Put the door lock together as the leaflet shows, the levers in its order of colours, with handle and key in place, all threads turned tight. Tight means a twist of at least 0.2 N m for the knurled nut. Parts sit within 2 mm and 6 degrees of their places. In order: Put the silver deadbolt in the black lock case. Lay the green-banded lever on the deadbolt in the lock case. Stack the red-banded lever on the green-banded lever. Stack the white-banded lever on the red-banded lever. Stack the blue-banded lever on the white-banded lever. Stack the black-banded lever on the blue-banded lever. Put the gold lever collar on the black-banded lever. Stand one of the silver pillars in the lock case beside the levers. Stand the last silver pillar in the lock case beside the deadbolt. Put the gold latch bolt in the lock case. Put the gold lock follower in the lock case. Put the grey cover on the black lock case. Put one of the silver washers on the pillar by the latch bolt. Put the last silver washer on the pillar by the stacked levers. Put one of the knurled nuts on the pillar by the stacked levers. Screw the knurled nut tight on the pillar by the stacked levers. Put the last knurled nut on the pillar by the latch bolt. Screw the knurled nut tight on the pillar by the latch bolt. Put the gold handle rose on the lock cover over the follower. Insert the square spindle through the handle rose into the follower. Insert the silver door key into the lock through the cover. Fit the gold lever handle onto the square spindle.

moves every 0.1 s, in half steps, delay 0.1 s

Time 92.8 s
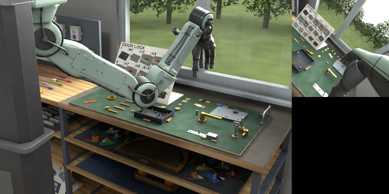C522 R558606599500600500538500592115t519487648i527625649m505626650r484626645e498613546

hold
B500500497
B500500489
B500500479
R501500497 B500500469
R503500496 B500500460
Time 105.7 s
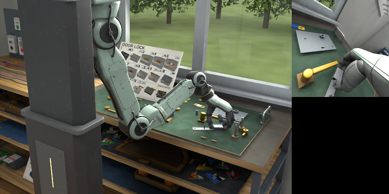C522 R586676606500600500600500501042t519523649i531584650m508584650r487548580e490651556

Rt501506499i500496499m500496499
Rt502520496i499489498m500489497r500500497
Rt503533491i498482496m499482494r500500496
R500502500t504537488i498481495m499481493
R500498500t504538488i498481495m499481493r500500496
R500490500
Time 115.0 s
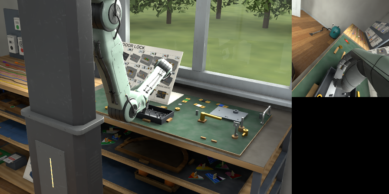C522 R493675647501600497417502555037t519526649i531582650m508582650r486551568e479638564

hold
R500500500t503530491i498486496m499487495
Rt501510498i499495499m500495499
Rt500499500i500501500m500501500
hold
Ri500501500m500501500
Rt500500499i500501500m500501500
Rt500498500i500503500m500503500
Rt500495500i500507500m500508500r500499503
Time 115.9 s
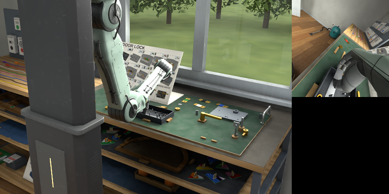C522 R494675647501600498417502555042t519523649i531584650m508584650r486551568e479638564

Rt500497500i500506500m500506500r501498507
Rt500499500i500503500r501497508
Rt500502500r501498508
R500492500
R500482500r500500503
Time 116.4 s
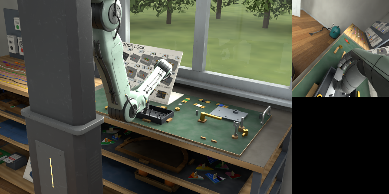C522 R494675647501600497417502555051t519521649i531590650m508591650r487548576e479638564

R500474500r500500502
R500468500
R500464500
R500464500
R502476499
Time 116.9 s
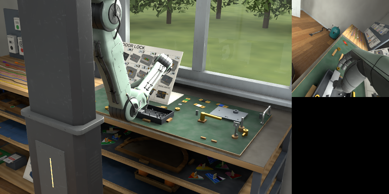C522 R493667647501600498417502555049t519522649i531590650m508591650r487548580e480637566

hold
R500500500
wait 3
Rt500499500i499502500m500499499
Rt500492502i498511502m499488494
Rt500480502i495523502m498473476
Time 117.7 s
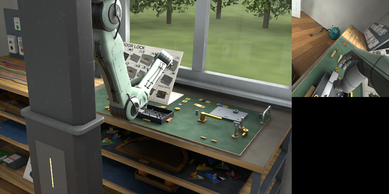C522 R494664647501600497417502555050t519522649i531590650m508590650r487548580e480637567

Rt500471500i493526500m499465454
Rt500474497i493523496m501475449
Ri493513496m501489469
Rm501497489
Rm500500495
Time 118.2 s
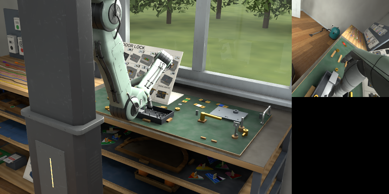C522 R494664647501600497417502555078t519490648i522621650m508552595r487548580e480637567

hold
hold
hold
hold
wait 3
R488490477500502500500t500504501i500499500
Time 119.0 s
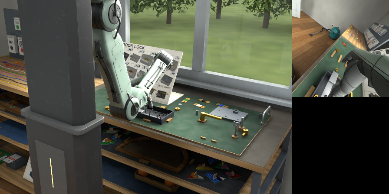C522 R494664647501600497417502555082t519488647i519624649m508552590r487548580e480637567

R476480454500508500500t500509501i500496501
R482472448500518500500t500512501i500493501
R496470454500530500500t500512501i500493500
R514478475500536500500t500511500i500494499
R526486493500536500500t500511500
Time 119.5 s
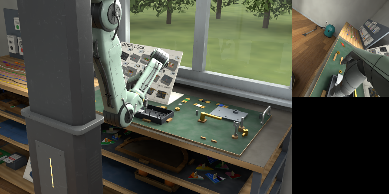C522 R491658636501600498428502569062t519501649i520612652m508552590r487548580e475640557

R535490507501536502500t501509498i500495499
R541492514500538500500t501506498i500493500
R544496520500538500500t500503497i500490496
R547498525500538500500t500505499i500497500
R552500529502538499500t500516496i501487500m500500497r500501498
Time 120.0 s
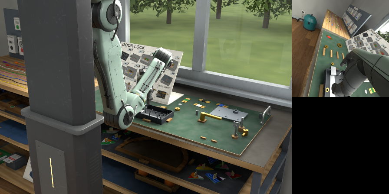C522 R500656638499600498454501589046t520512647i520602650m508552590r487548580e475640555

R553500533501536497500t500500498i500498497m500500499r499500500
R555502537501536497500t500505501i500490498m500500499r500500499
R558504542501538497500t501511502i502485497m500500497r500500497
R560506545501538497500t500495500i500504498m500500501r500500501
R561508547502538499500t500498501i500502499m500500501r500500501
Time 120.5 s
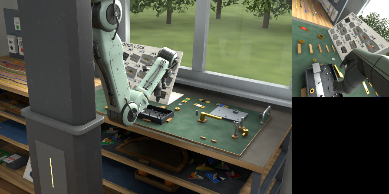C522 R517657649499600498492502600025t520525647i521586647m508552587r487549577e479639559

R564512553502538499500t500504500i500497499m500500498r500500499
R566514558501536497500t499492501i499506500m500500501r500500501
R572518564502536495500t500495499i499505500
R575522569503536496500t500499501i500501499m500500501r500500499
R574524572501534497500t501513500i502488498m500500496r500500496
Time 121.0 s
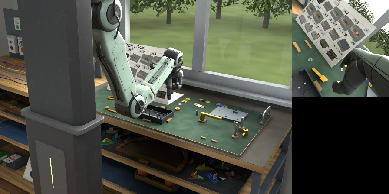C522 R536661665499600499527501596039t520516647i520595646m508552589r487548579e485635569

R572526573501530497500t501514500i502487498
R564530570503524496500t501508499i501493498m500500496r500500497
R558530567503520496500t500501499i500499499m500500496r500500497
R548528561501514497500t500498500i499502500r500500497
R539526552501508497500t500497500i499503500m500500496r500501497
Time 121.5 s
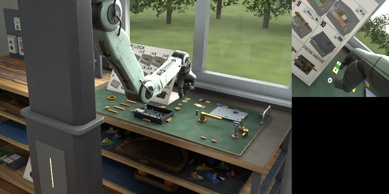C522 R554668684499600499550501587020t521529647i522583643m508552582r487548574e495626584

R530524541503504496500t500497501i500503501m501500496r500501497
R521520532t500497500i500502500r500501497
R512512519502500499500i500502500m500501497r500501497
Rm500501498
Rt500499500m500501498r500501498
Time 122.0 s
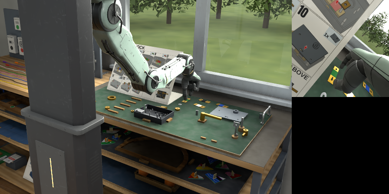C522 R561673693500600500552500585026t521525647i521587644m508553577r487550569e501617593

R497500499m500501499r500502499
Rt500499500
Ri500501500
Rt500499500
R498500501i500501501
hold
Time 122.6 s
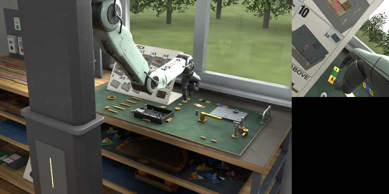C522 R561673693500600500552500585028t520524647i521588644m508554576r487552568e501618593

hold
Ri500499500
Rt500501500i500498499
R496506502500502500500t500502500
R490514507
R489520508t500501500
R494522505t500499500i500501500
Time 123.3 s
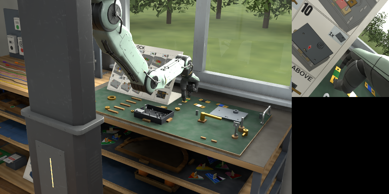C522 R559675693500600500553500585026t521525647i521587644m508554576r487552568e500618594

R497518499
hold
R499516498
Rt500498501i500501501
hold
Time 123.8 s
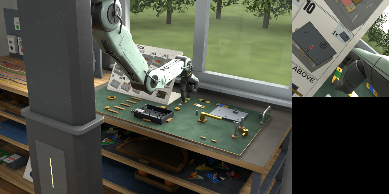C522 R559676694500600500553500585027t520525646i521587644m508554576r487552568e500617594

R498506496
R498488496i500499500
R499478498t501500500i500498499
hold
R500494500t500502500
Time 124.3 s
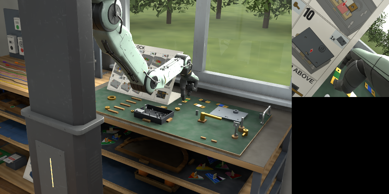C522 R558674694500600500553500585027t520524647i521587644m508554576r487552568e500618594

Rt500501500
Rt500499500
Rt500499500i500501500
R501500497
R508500494t500499500
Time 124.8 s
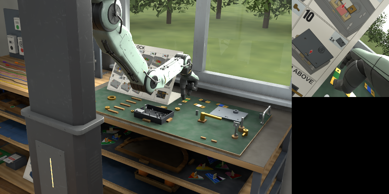C522 R559673694500600500553500585027t520525647i521587644m508554576r487552568e500618594

R515500490
hold
R504500498
hold
Rt500499500i500501500
